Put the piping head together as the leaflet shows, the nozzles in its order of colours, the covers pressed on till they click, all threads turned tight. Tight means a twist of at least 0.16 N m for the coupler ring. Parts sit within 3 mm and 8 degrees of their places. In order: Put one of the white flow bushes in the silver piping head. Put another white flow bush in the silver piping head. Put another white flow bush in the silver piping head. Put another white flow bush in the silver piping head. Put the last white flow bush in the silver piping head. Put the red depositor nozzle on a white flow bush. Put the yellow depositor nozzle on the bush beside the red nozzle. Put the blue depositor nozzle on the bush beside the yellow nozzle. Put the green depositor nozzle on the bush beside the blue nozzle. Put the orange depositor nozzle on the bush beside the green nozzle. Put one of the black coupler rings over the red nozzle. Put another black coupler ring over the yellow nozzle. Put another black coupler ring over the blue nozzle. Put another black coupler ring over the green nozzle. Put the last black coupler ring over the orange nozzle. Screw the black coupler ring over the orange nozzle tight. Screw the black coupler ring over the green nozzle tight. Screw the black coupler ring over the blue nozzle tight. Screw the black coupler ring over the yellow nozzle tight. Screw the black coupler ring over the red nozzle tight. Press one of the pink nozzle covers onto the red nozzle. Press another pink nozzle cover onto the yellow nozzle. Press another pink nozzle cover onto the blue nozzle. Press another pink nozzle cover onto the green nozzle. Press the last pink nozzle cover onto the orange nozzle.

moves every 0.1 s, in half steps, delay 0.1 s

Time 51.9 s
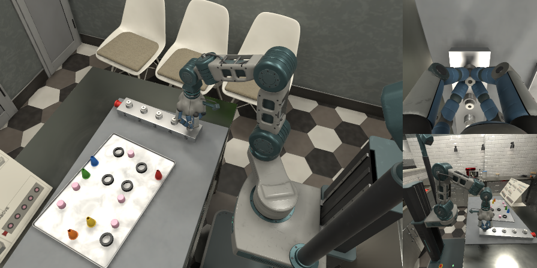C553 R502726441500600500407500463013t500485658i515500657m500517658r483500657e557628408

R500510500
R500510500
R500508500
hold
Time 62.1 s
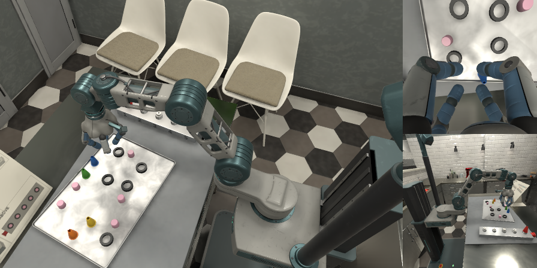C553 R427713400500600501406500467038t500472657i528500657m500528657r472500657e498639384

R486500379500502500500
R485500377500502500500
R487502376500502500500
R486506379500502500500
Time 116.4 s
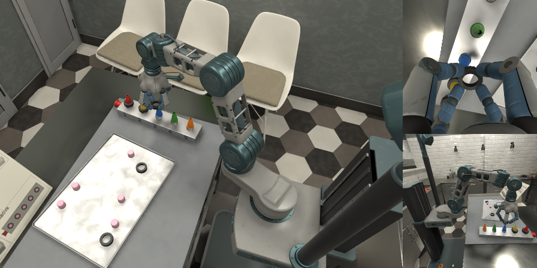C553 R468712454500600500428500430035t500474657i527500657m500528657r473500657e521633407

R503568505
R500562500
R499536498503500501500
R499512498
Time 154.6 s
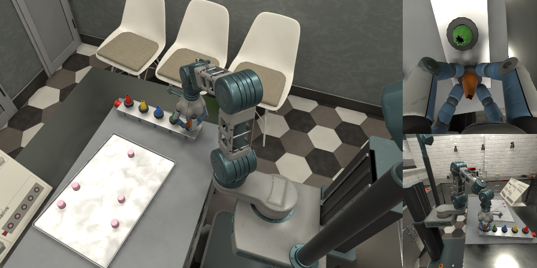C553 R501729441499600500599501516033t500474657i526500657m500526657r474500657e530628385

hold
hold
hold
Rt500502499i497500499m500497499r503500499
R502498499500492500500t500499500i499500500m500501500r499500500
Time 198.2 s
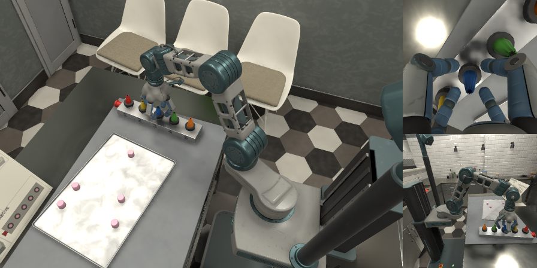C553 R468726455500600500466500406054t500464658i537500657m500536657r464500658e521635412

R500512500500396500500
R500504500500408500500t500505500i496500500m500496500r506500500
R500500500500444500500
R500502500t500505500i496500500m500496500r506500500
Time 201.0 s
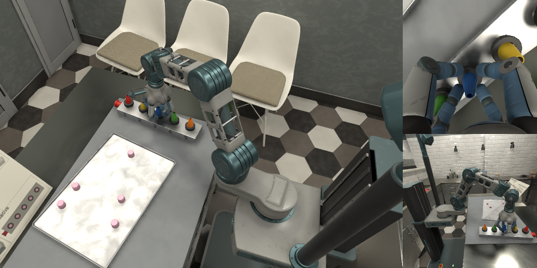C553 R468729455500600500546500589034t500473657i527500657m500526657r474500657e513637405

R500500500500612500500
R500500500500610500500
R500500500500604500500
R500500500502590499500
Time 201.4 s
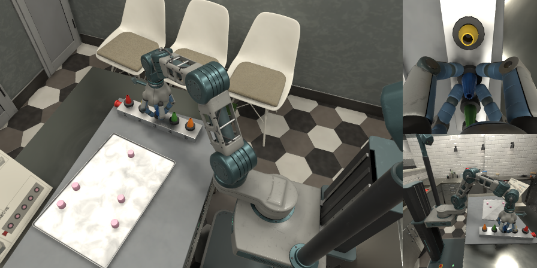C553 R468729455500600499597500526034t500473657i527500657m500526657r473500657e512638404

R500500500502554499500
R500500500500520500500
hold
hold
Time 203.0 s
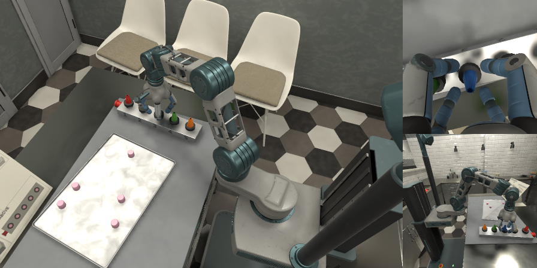C553 R468726455500600500479500598053t500464658i536500657m500536657r464500658e515636405

R500500500500392500500
R500500500500392500500
R501504502500392500500
R500510500500392500500
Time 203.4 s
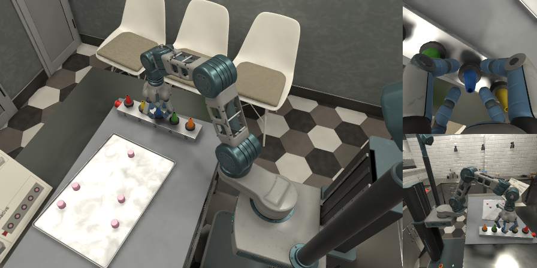C553 R468726455500600500414500551053t500464658i536500657m500536658r464500658e517635408

R499512498500398500500
R500512500500410500500t500505500i496500500m500495500r505500500
R502508499500446500500
Rt500505500i496500500m500495500r505500500
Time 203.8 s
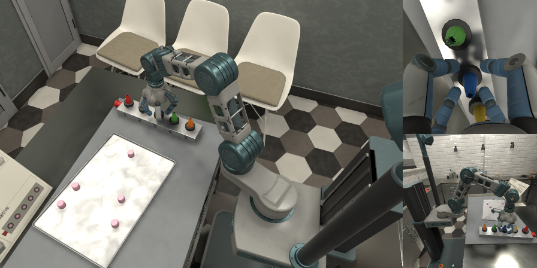C553 R468729455500600500401500483049t500466658i534500657m500534658r466500658e518636410

R500500500500504500500t500505500i496500500m500495500r505500500
R500500500500514500500t500505500i496500500m500495500r505500500
R500500500500528500500t500505500i496500500m500495500r505500500
R500500500500544500500t500505500i496500501m500499500r505500500
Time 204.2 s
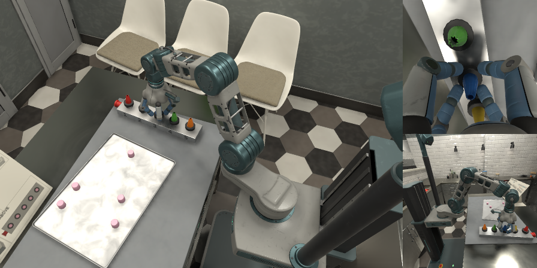C553 R468729455500600500401500487038t500472658i530500657m500529658r471500658e518636410

R500500500500570500500t500500499i496500501r500500499
R500500500500592500500i495500500r500500499
R497502499500600500500t500504498i496500498m500494498r505500498
R498502501500602500500t500507498i493500496m500491496r510500497
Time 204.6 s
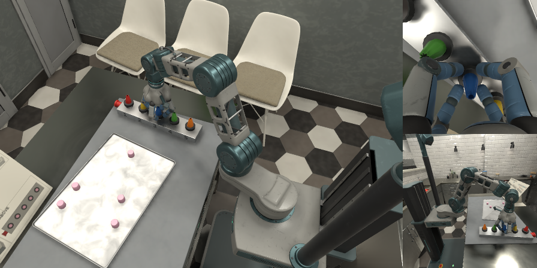C553 R468729455500600500409500543037t500473657i527500658m500529658r472500657e517636409

R501500502500604500500i494500497m500491497
R500500500500604500500
R500502500500602500500m500493498
R500502500500602500500
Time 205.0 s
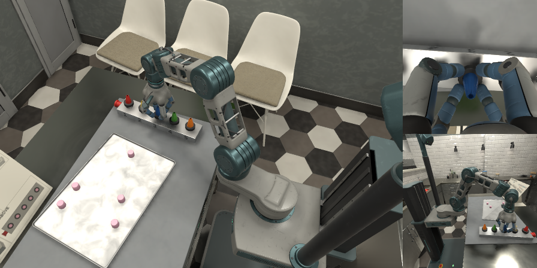C553 R468729455500600500465500594033t500475657i526500657m500527657r474500657e515636407

R501502502500604500500
R501502502500604500500
R501502502500604500500
R501502502500602500500
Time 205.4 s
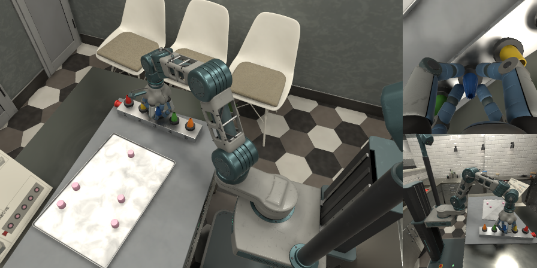C553 R468729455500600500541500591034t500475657i526500657m500527658r474500657e513637405

R501502502500596500500
R501502502500584500500
R503502501500552500500
hold
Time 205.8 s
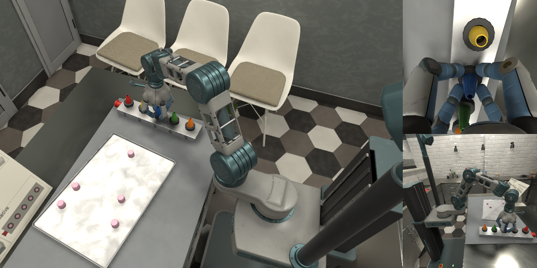C553 R468729455500600500588500547033t500475657i526500657m500527658r474500657e512638404

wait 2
R503500501t500503499i497500499m501496499r504500499
R503498501499496498500t500500499i501500500m500501500r499500500
R501504502499480498500t500498500i502500500m500502500r498500500
R500512500500464500500t500496500i504500500m500504500r496500500
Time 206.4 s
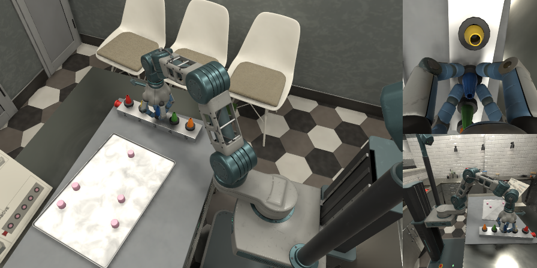C553 R468729455500600500590500544035t500474657i527500657m500527658r473500658e512638404

R502512499500456500500t500490500i510500500m500510500r491500500
R502508499500456500500t500501500i498500499m500497499r503500499
R500502500500472500500t500509498i488500497m500487496r513500496
Rt500515496i480500494m500479493r521500493
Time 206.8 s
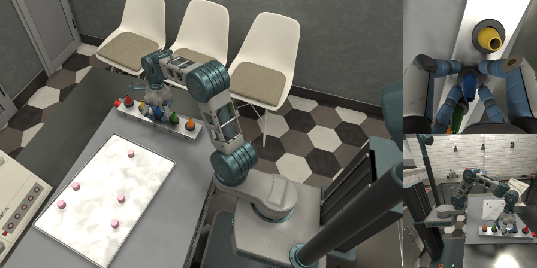C553 R469731455500600500576500565047t500467657i533500657m500533658r467500658e512638405

R500500500500498500500t500513495i481500493m500482493r518500493
R500500500500502500500t500510496i484500494m500486495r515500494
R500500500500516500500t500510496
R500500500500532500500m500485494
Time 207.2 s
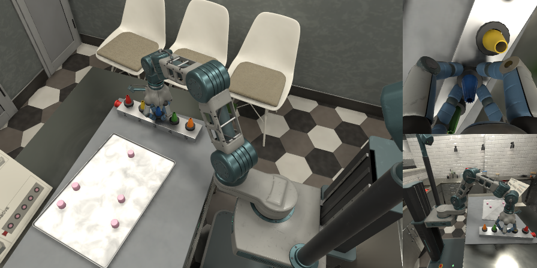C553 R469731455500600500570500571036t500472657i528500657m500527657r473500657e512638405

R500500500500548500500t500511496i484500493r516500494
R500500500500560500500i483500493m500484493r517500493
R500500500500564500500m500483493
R500500500500564500500t500512495i482500492
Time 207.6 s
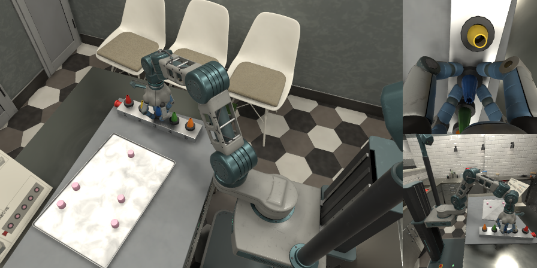C553 R468731455500600500590500544036t500472657i528500657m500527657r473500657e511638404

R500500500500564500500
R500500500500560500500
R500500500500538500500
R501500502500516500500
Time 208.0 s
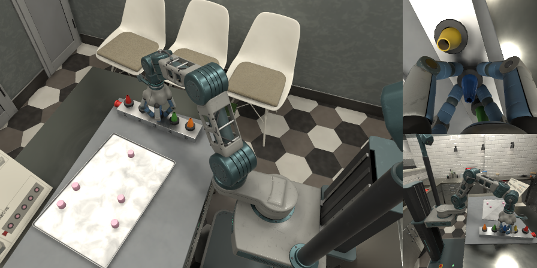C553 R468731455500600500600500500036t500472657i529500657m500527657r473500657e511639403

hold
hold
Rt500506498i491500497m500491497r509500497
R500496500t500500501i501500500m500501500r501500500
R500494500t500498500i502500500m500502500r498500500
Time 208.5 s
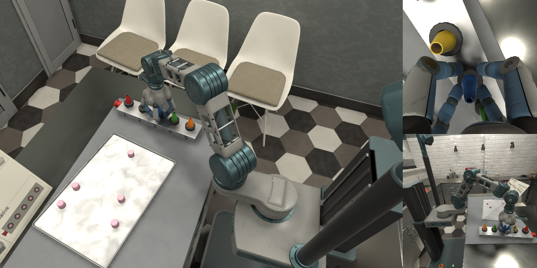C553 R468731455500600500600500494037t500472657i528500657m500528657r473500657e511639403

R500490500500500500500t500496500i504500500m500504500r496500500
R501484502500480500500t500493499i507500499m500508499r492500499
R500482500500456500500i506500500m500507500
R500478500500426500500t500496500r495500500
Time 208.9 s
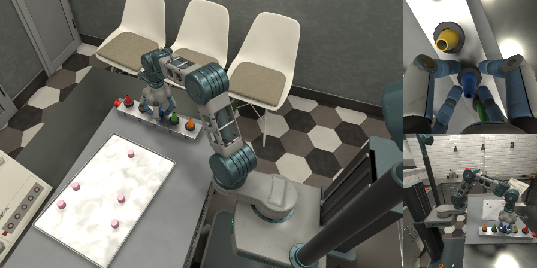C553 R469728455500600500600500504049t500466657i534500657m500534657r467500657e511638403

R499472498500400500500
R500468500500390500500
R500466500500388500500
R500468500500388500500
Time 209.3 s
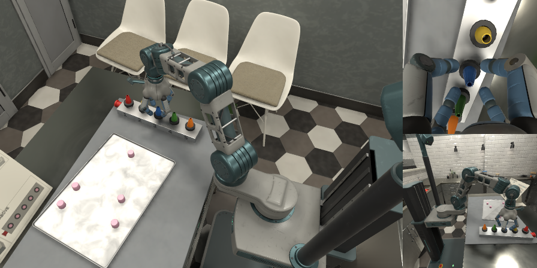C553 R468722455500600500571500570054t500464657i536500657m500536657r464500657e513636403

R498470501500386500500
R493476504500386500500
R488480507500388500500
R482486508499388498500
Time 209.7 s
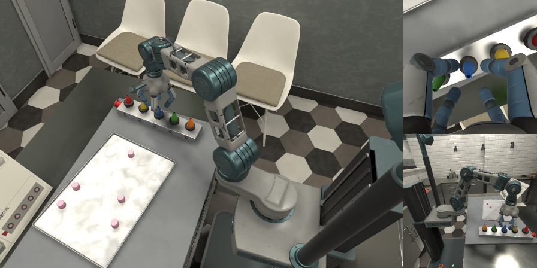C553 R467716456500600501494499600054t500464657i536500657m500536657r464500657e516635404

R477488508499388498500
R472492511500388500500
R467496514500388500500
R465500515500388500500
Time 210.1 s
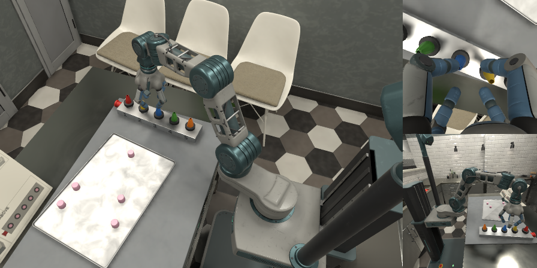C553 R463713458500600500428500569054t500464657i536500657m500536657r464500657e515637408

R465504515498388501500
R470506512500388500500
R474508510500388500500
R479512507501388502500
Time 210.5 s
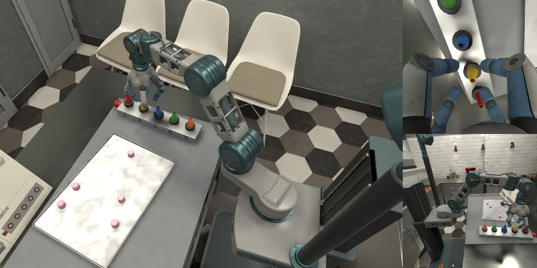C553 R456714461500600500400500492054t500464657i536500657m500536657r464500657e510642415

R486516508501388502500
R491520505500388500500
R494524501500386500500
R498528501501386502500
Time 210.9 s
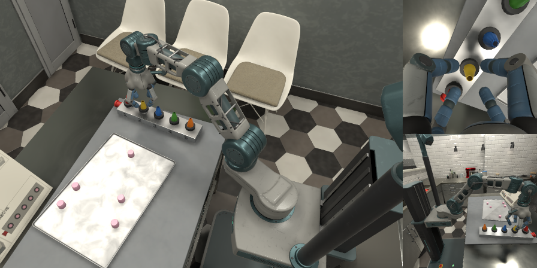C553 R452718462501600500450500414054t500464657i536500657m500536657r464500657e509645418

R503530501500390500500
R500530500500396500500
R497526499500408500500
R500522500500444500500
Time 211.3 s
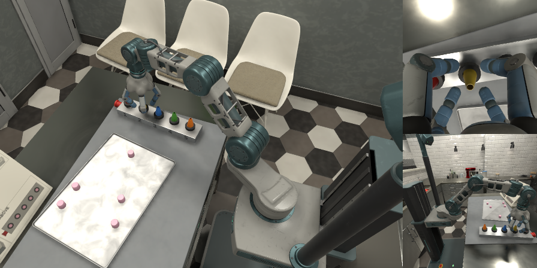C553 R452725462500600500528500404054t500464657i536500657m500536657r464500657e509647421

R502516499501480502500
R500508500
R500502500
R500500500
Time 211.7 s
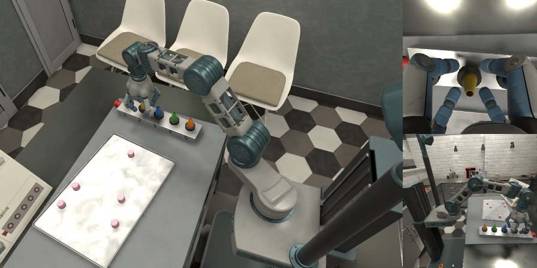C553 R452728462500600500544500410054t500464657i536500657m500536657r464500657e510647421

hold
Rt500504500i495500500m500495500r505500500
R500502500
Rt500504500m500495500r505500500
R500502500500506500500t500504500i495500500m500495500r505500500
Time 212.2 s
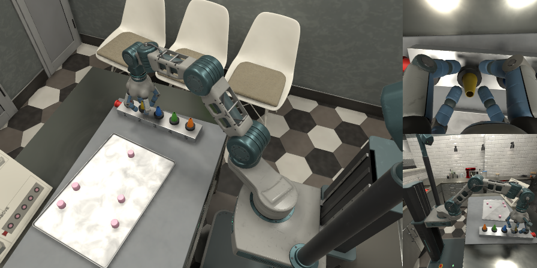C553 R452728462500600500543500410048t500467657i533500657m500533657r467500657e510647421

R500500500500514500500t500504500i495500500m500495500r505500500
R500500500500530500500t500504500m500495500r505500500
R500500500500548500500t500504500i495500500m500495500r501500500
R500500500500574500500t500504500i495500500m500498500r499500500
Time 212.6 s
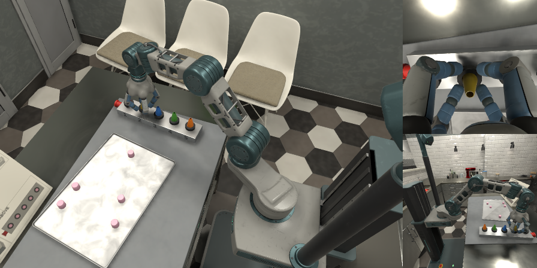C553 R452728462500600500528500404037t500472657i528500657m500528658r472500658e510647421

R500500500500598500500t500501500i497500499m500497499r504500499
R500500500500610500500t500503498i494500497m500492496r510500496
R500502500500612500500
R500500500498612501500m500493497r508500497
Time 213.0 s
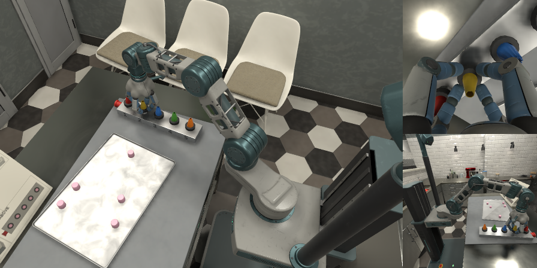C553 R452728462500600501456500410035t500473657i527500657m500527657r473500657e508647420

R500500500498612501500
R500500500499612498500r507500498e496502498
R500500500499612498500
R503500501500612500500
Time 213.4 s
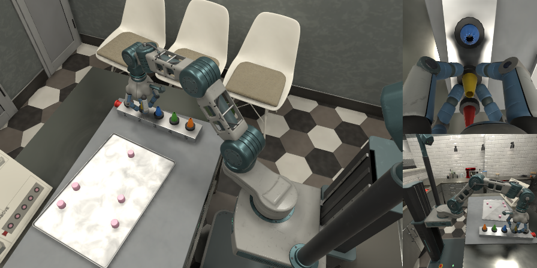C553 R452728462500600500404500473035t500473657i527500657m500527657r473500657e507646419

R502500499500612500500
R502500499500612500500
R502500499500610500500
R502500499500610500500
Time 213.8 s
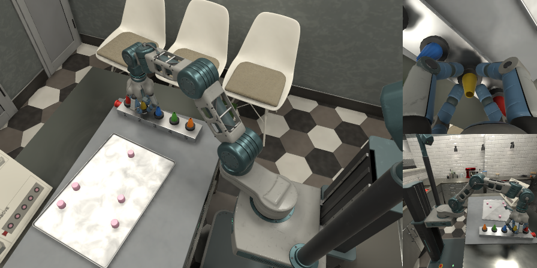C553 R452728462500600500416500554035t500473657i527500657m500527657r473500657e506646417

R502500499500612500500
R502500499500612500500
R502500499500612500500
R502500499498612501500i493500497
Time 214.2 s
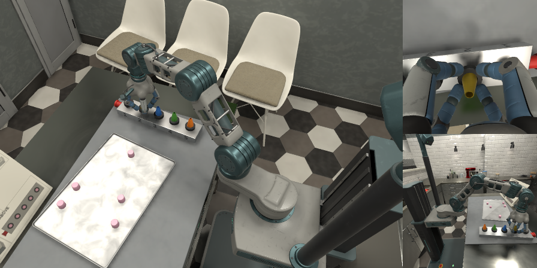C553 R452728462500600500484500599035t500473657i527500657m500527657r473500657e504647415

R502500499498612501500
R500500500500612500500
R500500500500610500500
R502500499500610500500
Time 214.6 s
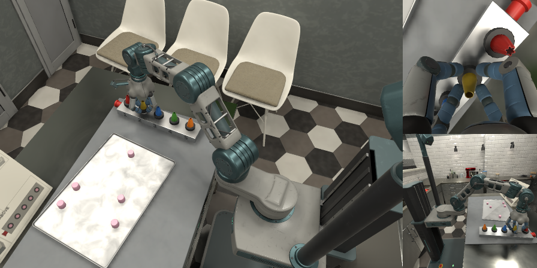C553 R452728462500600500563500577035t500473657i527500657m500527657r473500657e503648413

R502500499500610500500
R500500500500606500500
R500500500500592500500
R500500500500556500500
